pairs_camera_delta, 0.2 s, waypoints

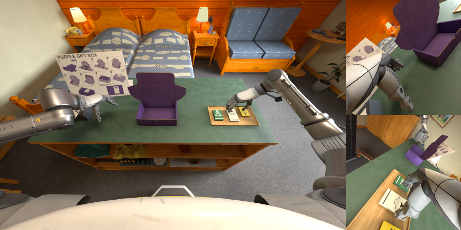R 392 -32 708, 0 60 80, -100 1 0, 74, tips 11 6 134, 24 96 135, 6 96 135, -11 96 131. L -356 -16 631, 2 56 83, -35 78 -52, 104, tips 9 10 133, 25 -113 135, 6 -112 135, -11 -113 131. Base. Head 0 52. Camera 626, 0 -60 -80

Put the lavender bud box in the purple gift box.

R: position x=+0 y=+7 z=+11 rotation rx=-0.1 ry=+0.3 rz=+0.3 thumb thumb_x=+0 thumb_y=+0 thumb_z=+0 middle middle_x=+0 middle_y=+0 middle_z=+0 ring ring_x=+0 ring_y=+0 ring_z=+0 | L: position x=+0 y=+0 z=+0 thumb thumb_x=+0 thumb_y=+0 thumb_z=+0 index index_x=+0 index_y=+0 index_z=+0 middle middle_x=+0 middle_y=-1 middle_z=+0 ring ring_x=+0 ring_y=+0 ring_z=+0 | base forward=+0 left=+0 turn_left=+0.0
